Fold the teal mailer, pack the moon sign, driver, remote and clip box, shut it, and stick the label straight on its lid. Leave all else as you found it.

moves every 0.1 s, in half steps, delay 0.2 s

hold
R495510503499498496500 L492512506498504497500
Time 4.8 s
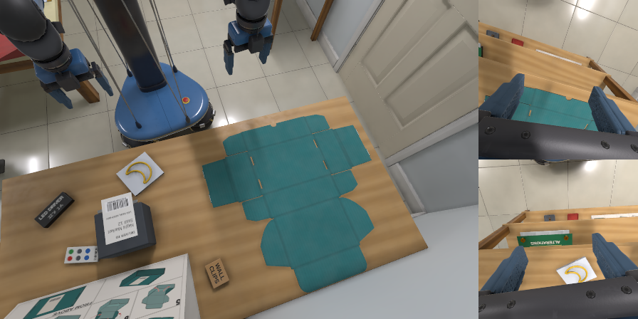C569 R407635342500600500591500541094e365599406 L511629369500600500591500541094e471593435

R490526507499496491500 L480530516494508492500
R488524508500496493500 L479528519493506490500
R494510506 L488512511
hold
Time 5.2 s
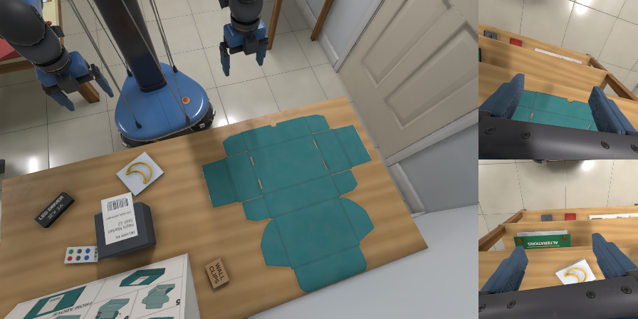C569 R406638343504600500590497543094e363599408 L509634371504600498592497538094e468595438

hold
hold
hold
hold
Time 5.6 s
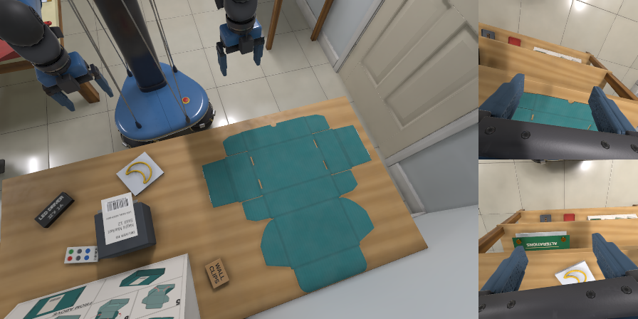C569 R406639344505600500590496543094e362600409 L508634372505600496593496538094e466596441

hold
R498498501
hold
hold
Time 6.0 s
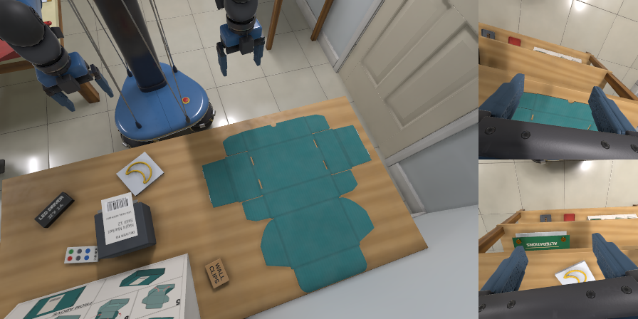C569 R406639344504600500590496543094e362600409 L508634372505600496593496538094e466596441

R499500498
hold
hold
hold
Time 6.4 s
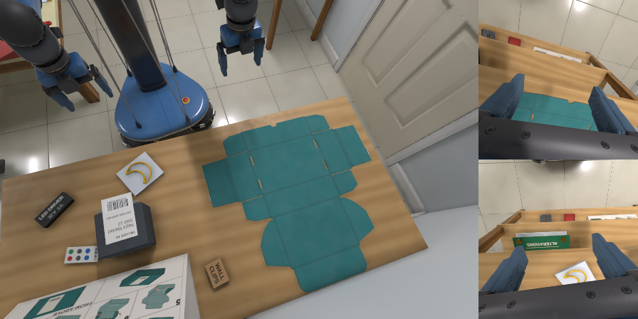C569 R406639343504600500590496543094e362600409 L508634372505600496593496538094e466596441

B501502500
B504507499
B509513497
R504500499500500500500 B514520496
B518527495
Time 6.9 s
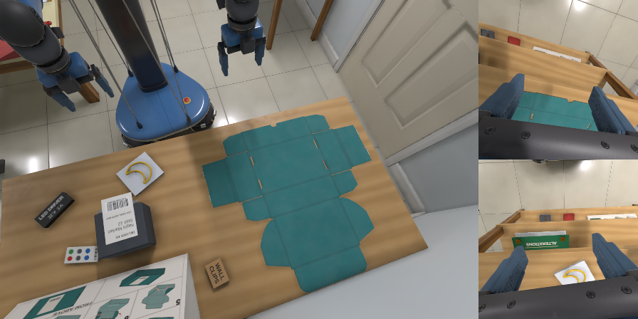C569 R408639343505600500590496543094e365600409 L510634371506600496593496537094e470596440

B521533494
B525538493
L503500501 B528542492
B531546491
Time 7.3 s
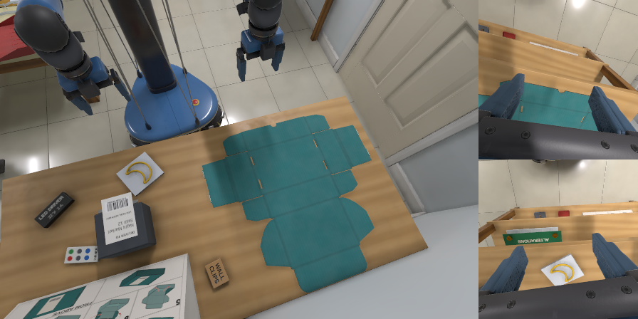C569 R420639340505600500591496541094e375600407 L523634367505600496593496536094e481596438

B533550490
B535553490
R503500501 B536554490
B536555489
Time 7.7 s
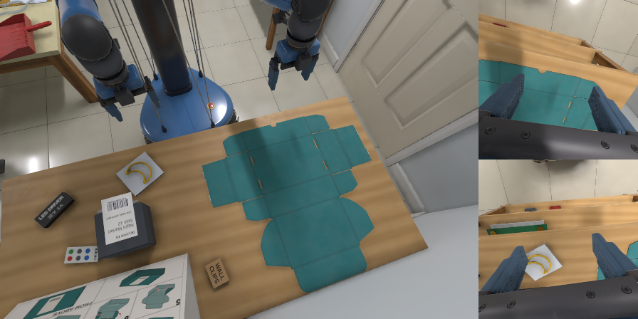C569 R442639335505600500592496539094e398600404 L545634359505600496594496533094e504596431

B536555489
B536555489
B536553490
B534551490
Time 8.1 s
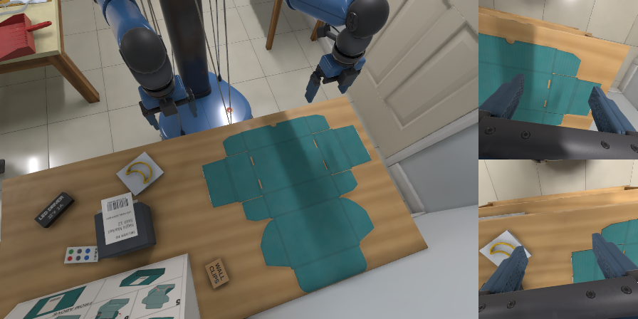C569 R470639328505600499593496535094e431600398 L574634348505600496595497530094e538596420

B532548491
B529544492
B526539493
B522534493
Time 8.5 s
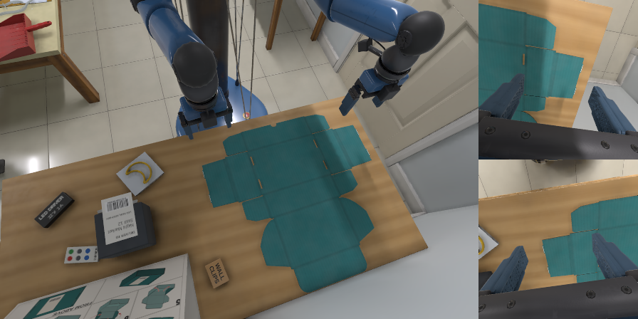C569 R489639322504600499594496533094e450600393 L594634339505600496596497527094e557596414

B519529494
B515523495
B510516497
B506509499
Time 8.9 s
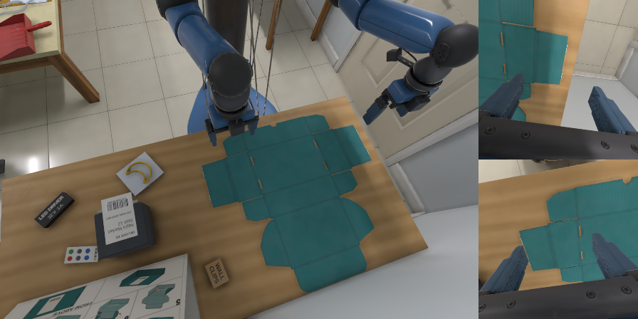C569 R504639317504600499595496531094e469600388 L610634332504600496597497525094e577596406

hold
hold
hold
hold
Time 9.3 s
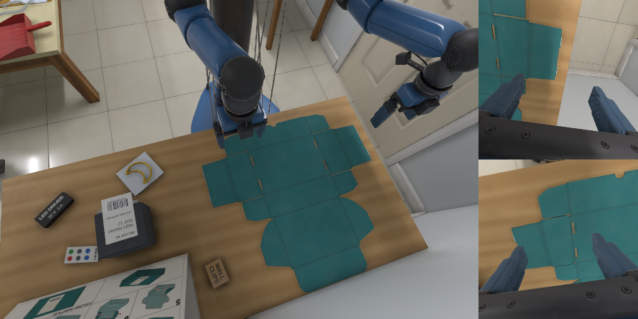C569 R507639317504600499595496531094e472600388 L612634331504600496597497525094e580596405

hold
hold
hold
hold
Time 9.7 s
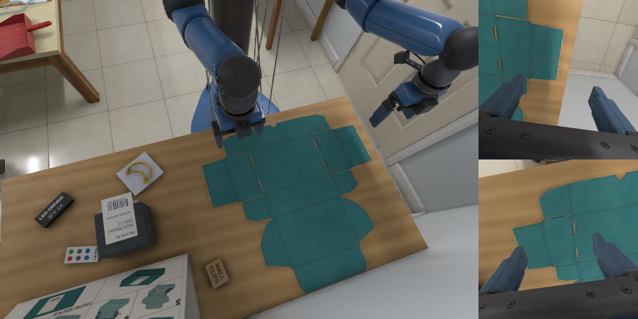C569 R506639317505600499595496531094e471600388 L612634331505600496597497525094e580596405

hold
R484528508501500502460 L478524522501498502460
R470558516501500504460 L461552543502498503460
R464568522499502503460 L457562551502498503460
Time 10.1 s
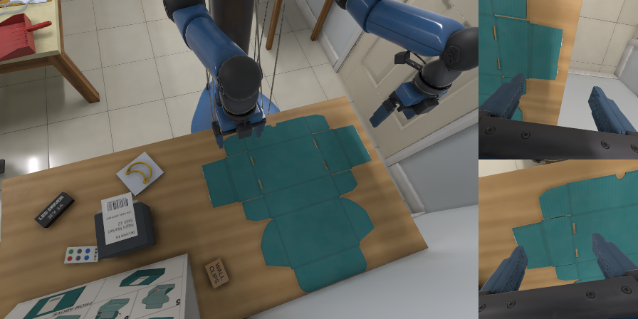C569 R506639317505600499595496531094e472600388 L611635332505600496597497525094e580596405

R466566521499502503460 L456560549502496503500
R465568519501502504460 L454560550502496503500
R466562518501500504460 L454560550504498502460
R479538512499500503460 L456560549504498502460
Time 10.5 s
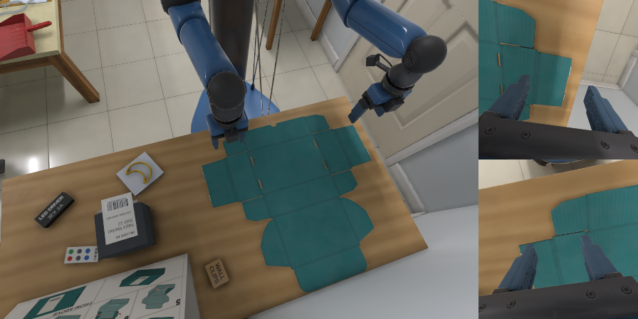C569 R498655321502600500595498530057e468601394 L601648343502600498596499527073e574599417

R493512504500500500465 L460556544502496503460
R500500500500500500500 L476534528499498503463
L492510510
hold
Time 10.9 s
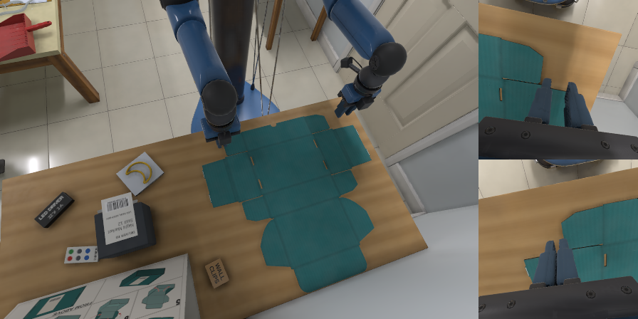C569 R494662323500600500595500530000e466601398 L592661352500600500596500530015e570601428

hold
hold
hold
hold
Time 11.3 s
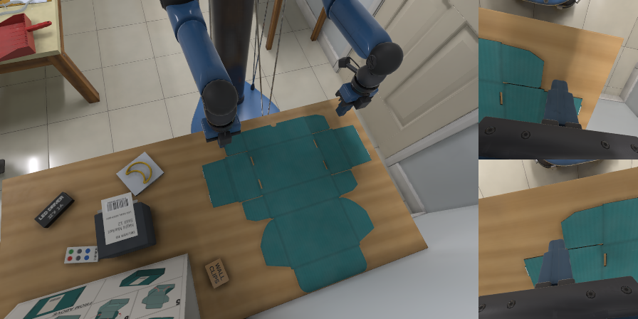C569 R495661323500600500595500530000e467601398 L592661353500600500596500529000e569601430

R503498501
hold
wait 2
R494518499 L492518498
R492536498 L486536497
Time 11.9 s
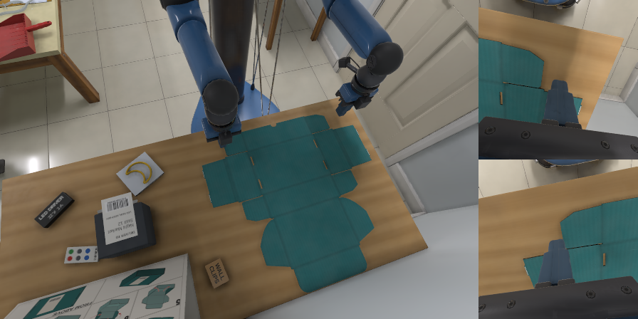C569 R495661323500600500595500530000e467601398 L592661353500600500596500529000e569601430

R490542499 L485540496
R493538500 L485538496
R496528501 L491528497
R500518500 L497518499500500500500
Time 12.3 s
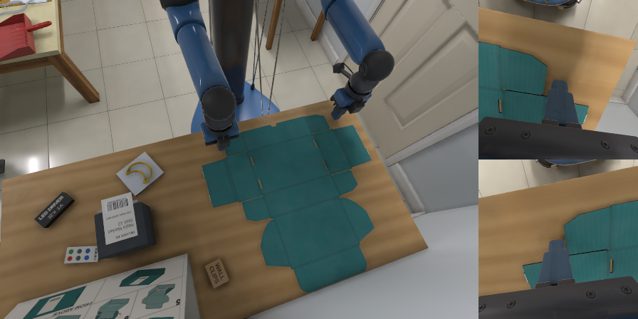C569 R493669323500600500595500530000e467601397 L589668352500600500596500529000e569601429

R501512502 L498512501
R501510502 L500510500
L500506500
hold
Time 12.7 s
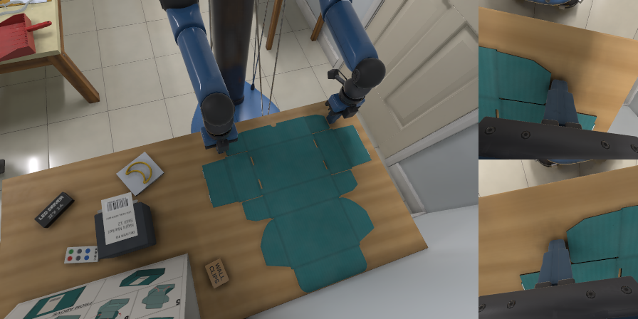C569 R493672323500600500595500530000e467601397 L588673352500600500596500529000e569601428

hold
R507506503 L493504497
R513504506 L488502496
R516502506 L485500496
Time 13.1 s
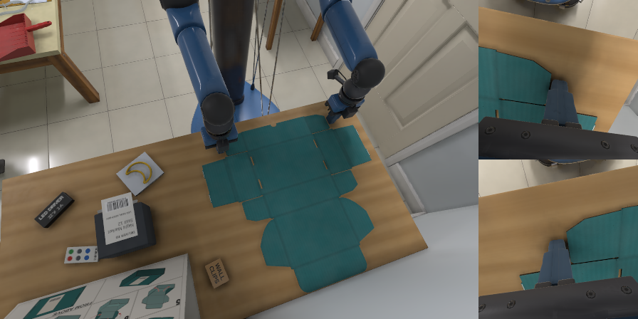C569 R493672323500600500595500530000e467601397 L588673352500600500596500529000e569601428

R513500506 L489498498
R512494504 L489494498
R513488506 L488486496
R515482504502500492500 L487480494497500507500
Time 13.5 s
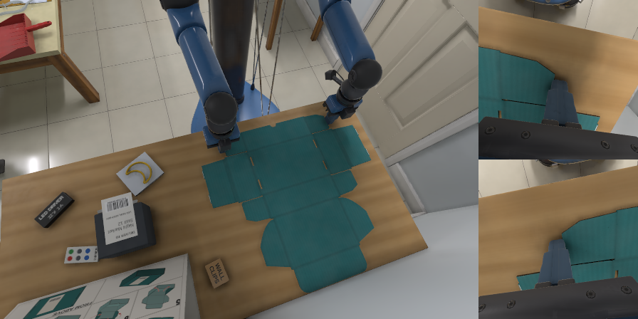C569 R494672323499600500596501529000e467601397 L587672351502600500596498529000e569601428

R518478505504500488500 L484476494496500512500
R519474507506500484500 L481476493495500518500
R518472505507500481500 L482474495493500519500
R518472505507500481500 L483470497495500518500
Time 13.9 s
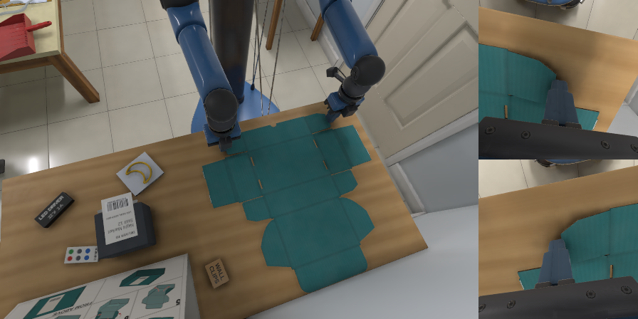C569 R497668324503600501596497529000e467601398 L585668351497600499596503529000e569601429

R522470507505500482500 L479468495495500518500
R526470509505500482500 L473470492495500518500
R531472510505500482500 L467474491495500518500
R538476510506500484500 L462478490495500518500
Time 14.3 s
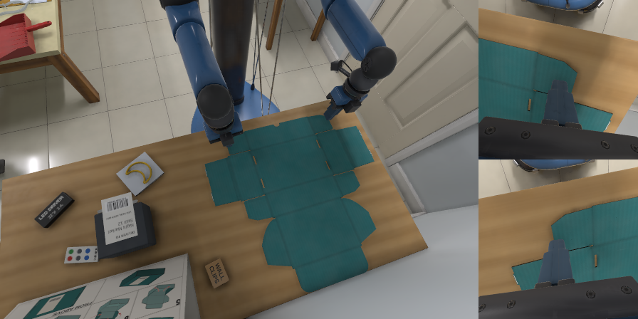C569 R500663325515599505594484529000e466601398 L581662350485599495594516529000e569601430

R544482512504500485500 L458482487496500515500
R548490514504500488500 L455490487498500511500
R546498515503500491500 L454498485497500509500
R545508513 L454508485
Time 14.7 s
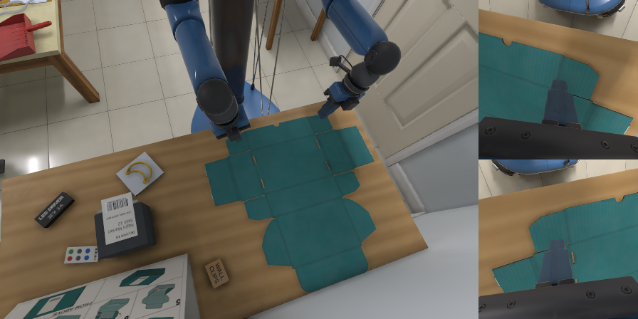C569 R508657327527596508592472528000e466601398 L573657347473596492592528528000e569601430

R541518514 L458518487
R534530511499500503500 L467530491501500497500
R524540508497500507500 L476538492503500493500
R518542505496500508500 L482542495502500492500
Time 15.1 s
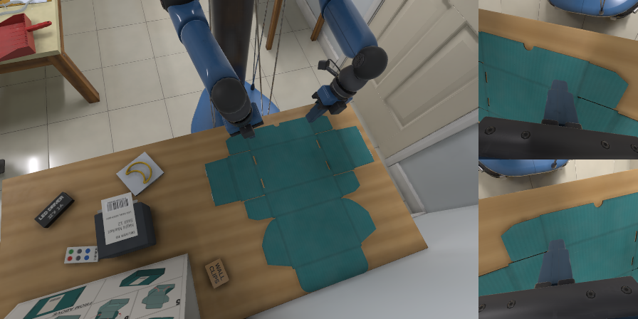C569 R519660331530595510591468528000e468601397 L562660344470595491591532528000e569601428

R512538504496500508500 L486540497502500492500
R509528503498500508500 L492528498502500492500
R504516502498500508500 L496516498502500492500
R500500500497500507500 L500500500503500493500
